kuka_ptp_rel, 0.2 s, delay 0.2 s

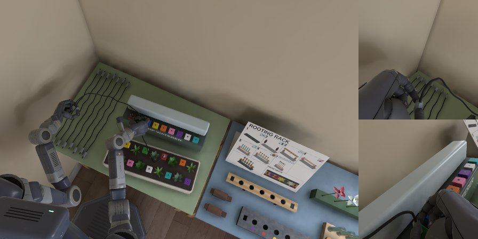R joints -44 32 14 67 -54 -60 121, 634 23 139, 67 36 -64, 47 -88 -1, 2, tips 20 33 107, 18 56 109, 6 45 63, -10 43 56, -22 42 51. L joints -42 20 75 119 14 -72 30, 515 285 241, 61 -51 -61, -64 -77 0, 3, tips 17 -34 107, 19 -57 109, 7 -45 62, -10 -43 56, -22 -42 51. Torso joints 626. Base. Camera 201 -271 1477, 36 7 -93, 40 -91 8

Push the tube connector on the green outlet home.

R: PTP_REL {A1 -0.28, A2 -1.27, A3 -0.60, A4 0.32, A5 -2.31, A6 1.56, A7 2.92}
R: GRIP(0.2)
L: PTP_REL {A1 -0.16, A2 -0.11, A3 0.07, A4 0.12, A5 0.01, A6 0.02, A7 0.11}
L: GRIP(0.0)
